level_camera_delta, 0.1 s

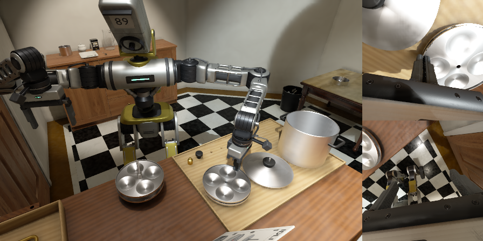R -424 380 575, 0 100 0, -99 0 -14, 110. L 203 592 576, 0 100 0, -61 0 -79, 4. Base. Camera 638, -1 55 84, 100 2 0

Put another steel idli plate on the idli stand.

L500494500500500500496 B500500500
